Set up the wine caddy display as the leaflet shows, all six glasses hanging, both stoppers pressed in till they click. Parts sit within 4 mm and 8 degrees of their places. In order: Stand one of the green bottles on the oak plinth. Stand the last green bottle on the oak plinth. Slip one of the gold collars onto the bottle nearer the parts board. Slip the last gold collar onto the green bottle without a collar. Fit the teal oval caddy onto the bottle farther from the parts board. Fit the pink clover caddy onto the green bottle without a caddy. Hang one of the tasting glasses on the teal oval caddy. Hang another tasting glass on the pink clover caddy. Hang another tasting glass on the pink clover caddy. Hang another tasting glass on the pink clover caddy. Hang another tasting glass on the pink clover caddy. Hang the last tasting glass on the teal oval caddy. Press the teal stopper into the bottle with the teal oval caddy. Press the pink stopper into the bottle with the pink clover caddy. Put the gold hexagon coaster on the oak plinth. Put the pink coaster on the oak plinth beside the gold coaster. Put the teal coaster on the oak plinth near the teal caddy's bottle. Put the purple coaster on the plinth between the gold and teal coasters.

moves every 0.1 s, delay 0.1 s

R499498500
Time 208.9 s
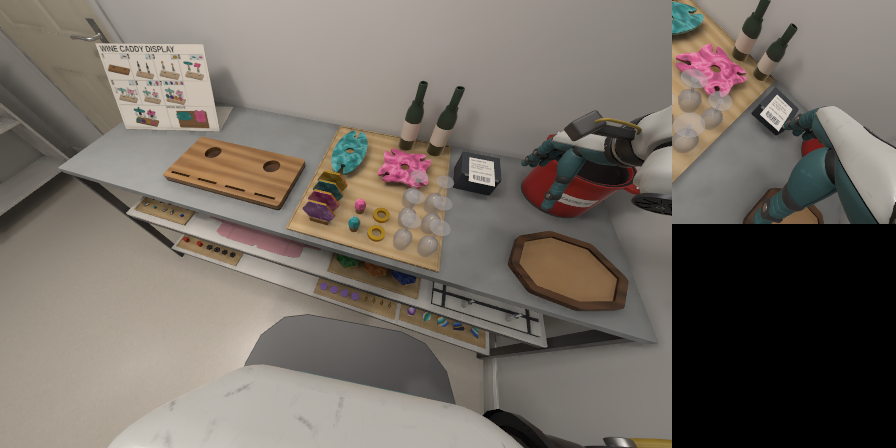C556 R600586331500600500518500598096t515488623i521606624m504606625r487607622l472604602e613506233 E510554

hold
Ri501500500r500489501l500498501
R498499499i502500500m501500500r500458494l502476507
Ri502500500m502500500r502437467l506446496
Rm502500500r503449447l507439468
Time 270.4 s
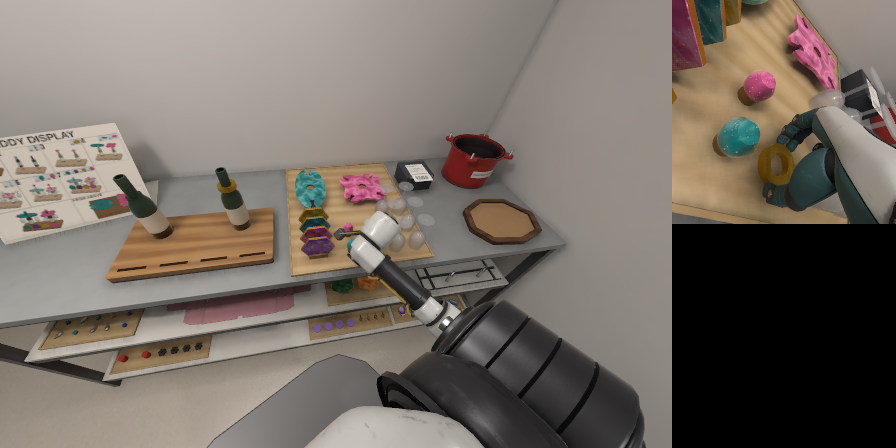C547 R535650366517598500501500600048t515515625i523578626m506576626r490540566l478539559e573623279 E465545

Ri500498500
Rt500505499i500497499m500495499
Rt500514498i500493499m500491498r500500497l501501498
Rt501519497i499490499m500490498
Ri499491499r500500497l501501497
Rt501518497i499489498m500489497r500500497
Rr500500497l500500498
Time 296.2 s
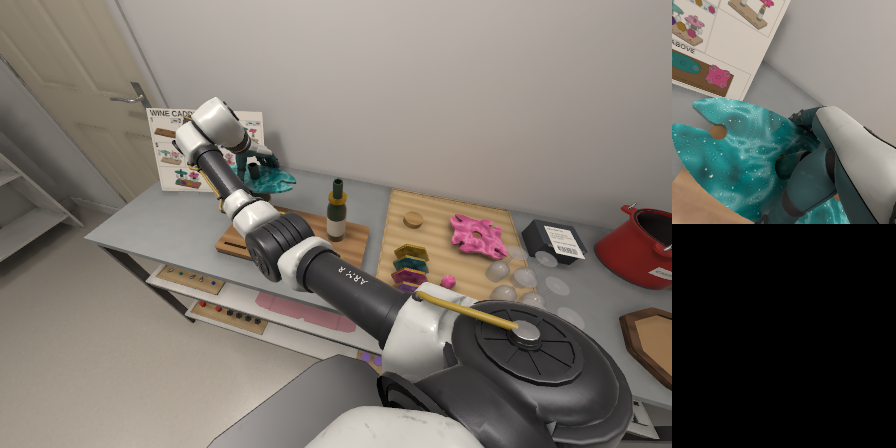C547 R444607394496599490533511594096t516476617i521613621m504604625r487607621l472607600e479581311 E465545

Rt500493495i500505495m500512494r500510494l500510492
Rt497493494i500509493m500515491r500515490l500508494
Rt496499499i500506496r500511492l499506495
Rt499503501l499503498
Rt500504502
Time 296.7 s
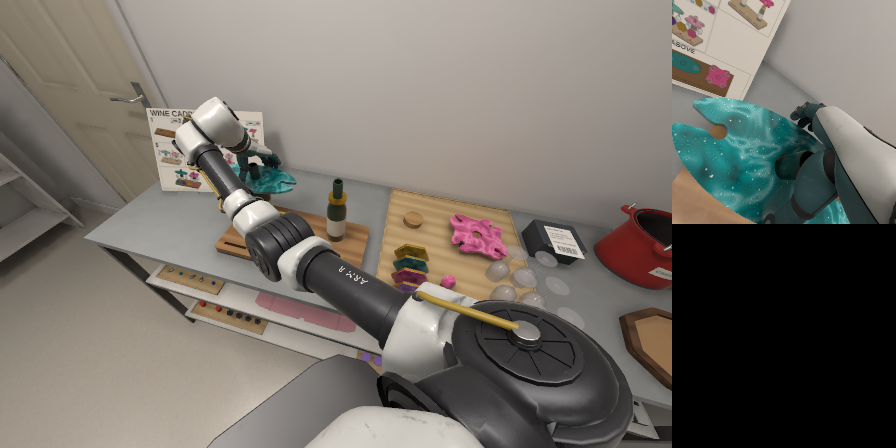C547 R444606394496599490533511594096t515470612i521621615m504620617r487622612l472617592e479581311 E465545

hold
hold
R500487498t501500500
R500475498
R499466499
R499467498
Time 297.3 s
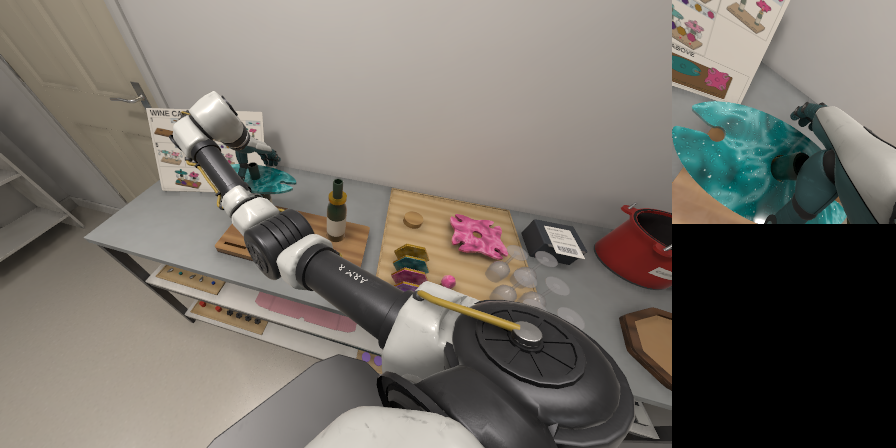C547 R444601394496599490533511594096t515473614i521621615m504621616r487622612l472617592e479577312 E465545

R500471498
R500477498
R500487499
R500493499
hold
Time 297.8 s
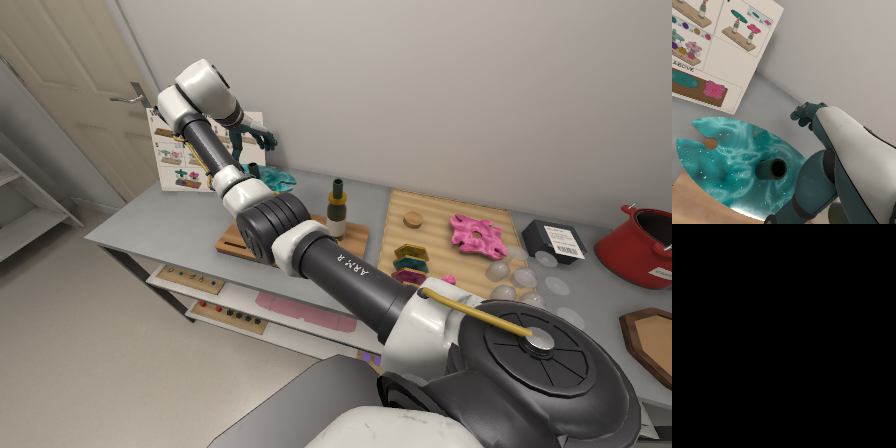C547 R444590394496599490533511594096t515473614i521621615m504621616r487622612l472617592e478571313 E465545

hold
Ri500499501
Rt500503503i501496504m500498502r500491504l500499500
Rt503507506i502491507m501493505r500456504l501480512
Rt498513508i502491507m502488508r502425480l504444509
Rt502512506i501488506m502488507r503433455l507427482
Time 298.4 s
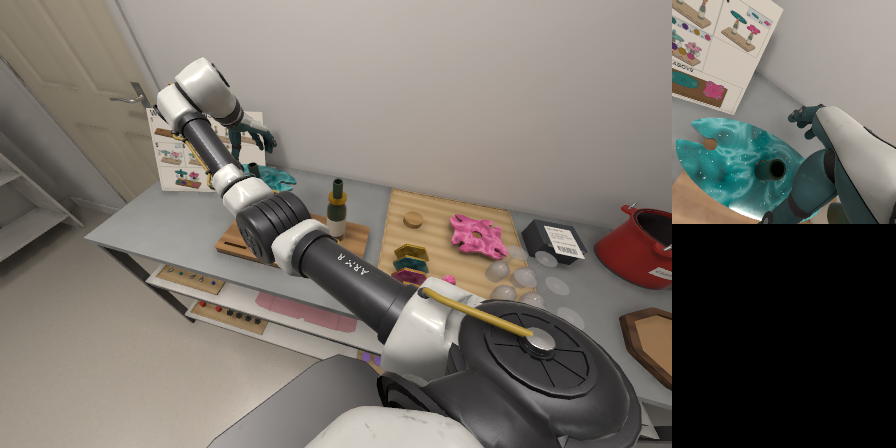C547 R444590394496599490533511594096t516479620i523614621m505615621r486576614l473593606e478571313 E465545

Rt499508503r503466455l506446455
Rr502492477l504477461
Rr500499494l501498480
Rr500500498
Rr500500498l501500498
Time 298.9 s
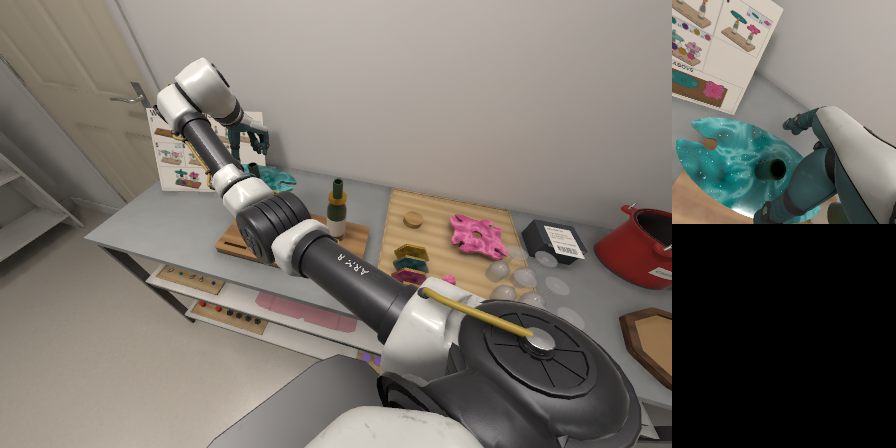C547 R444590394496599490533511594096t515487623i523605625m506607625r490541570l478539562e478571313 E465545

Rr500500498l500500498
Rr500500498l500500499
Rr500500498
hold
Rr500499498
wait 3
R511502501498497498500t500513502i500493501m500492500
R523506505496494497500t500518502i500488501m500487500
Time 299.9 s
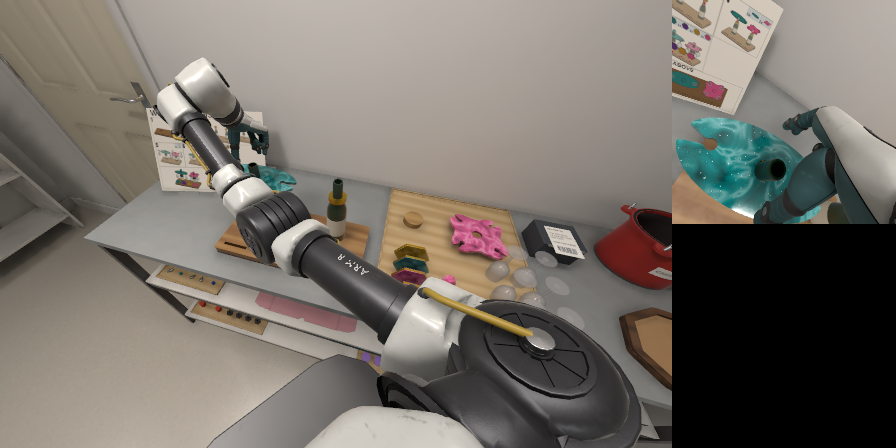C547 R444590394497599489532511594096t515488623i523604625m506607625r490540566l479539560e478571313 E465545

R537510509493491496500t500516501m500487500
R546511510491488496500t500512500i501495498m500487500
R552511510491485496500t500513500i501494499m500488500
R554511508492483495500t500515500i500490500m500488500
R554511507493482495500t500513500i500488500m500488500
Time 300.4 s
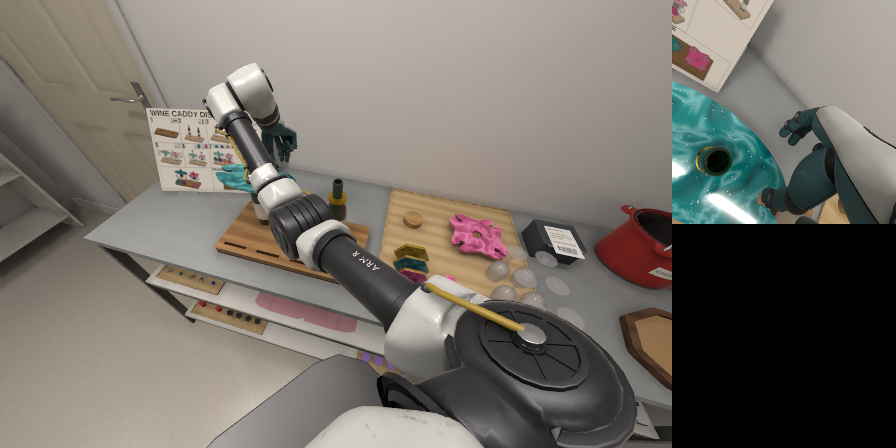C547 R468597398508597476512523597056t515515625i524587626m506584625r490540566l479539560e490580321 E465545

R554511506494482496500t500510500i500489500m500488500
R554512505495482496500t500509500i500488500m500488500
R554514504497481496500t500509500i500488500m500488500
R554516503498481495500t500503500i500487500m500495500
R553518502498481495500t500503500i500494500m500495500
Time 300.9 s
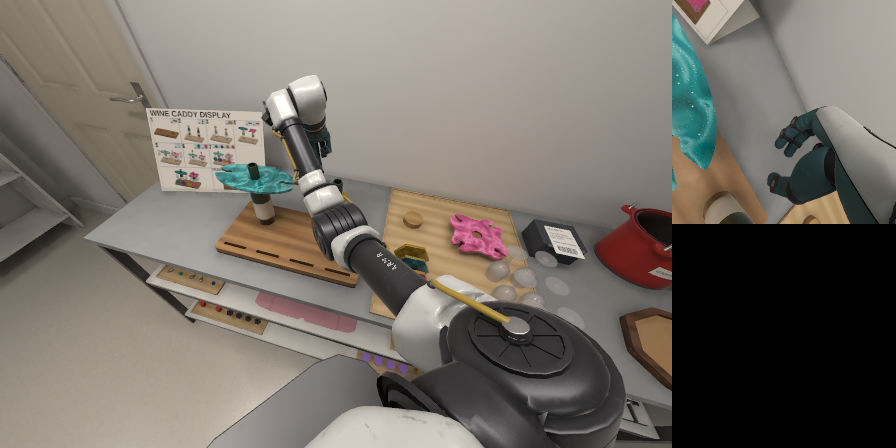C547 R493603401522594473485530594025t515528625i524570626m506567625r490540566l479539560e505588325 E465545

R552519500498482495500t500500499i500499500m500499500
R552520499497482495500t501508498i499498499m500496499r500500499l500500499
R551520497496483494500t500499500i500499500m500499500r500501500l501500500
R552520495495483493500t501505499i500495499m500497499r500500499l500500499
R552519493494483493500t501510497i499493498m500495498r500500497l501501498
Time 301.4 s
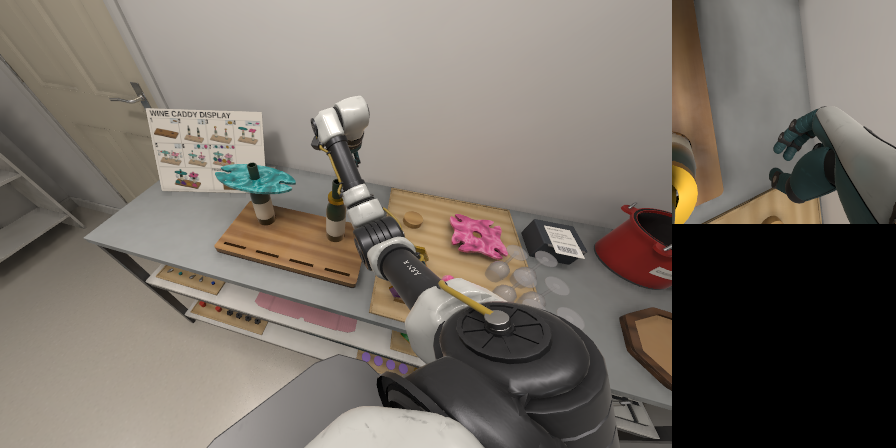C547 R520614401539590478460538584018t515531624i523564625m506563625r490540566l479539559e526598326 E465545

R553518492493483494500t501515495i499491497m500493497r500500497l501500497
R553517490492483494500t499495501i500502501m500502501r500500502l500500501
R553517489492483493500t499490503r500500502
R552518487491484493500i501506502r500500502
R552518486491484493500r500500501
